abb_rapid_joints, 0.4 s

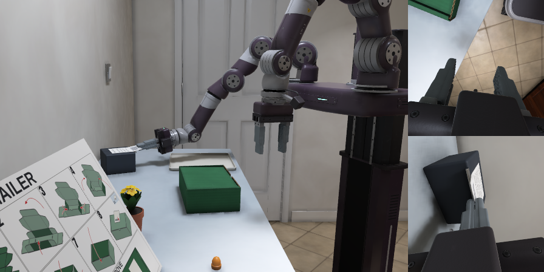R joints 26 82 46 22 -38 -55 -72, 664 -357 82, 98 8 -17, 17 1 98, 0. L joints 5 19 43 91 1 27 -97, 427 221 188, 1 0 -100, -100 2 -1, 58. Torso joints 859. Base. Camera 943 1077 413, -35 -92 -19, -94 35 1
T_ROB_R: MoveAbsJ [25.9,81.6,46.2,22.5,-37.6,-55.2,-72.1], vmax, fine, tool0;
T_ROB_R: g_MoveTo 0.2;
T_ROB_L: MoveAbsJ [5.2,18.9,43.0,90.5,0.6,26.9,-96.7], vmax, fine, tool0;
T_ROB_L: g_MoveTo 58.4;
Set_torso [858.6];
Set_base [0.0,0.0,0.0];

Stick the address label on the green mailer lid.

T_ROB_R: MoveAbsJ [26.3,70.9,52.8,27.5,-37.7,-56.2,-72.7], vmax, fine, tool0;
T_ROB_R: g_MoveTo 0.0;
T_ROB_L: MoveAbsJ [5.1,19.0,43.0,90.4,0.4,27.1,-96.5], vmax, fine, tool0;
T_ROB_L: g_MoveTo 0.0;
Set_base [-0.1,-0.1,0.0];
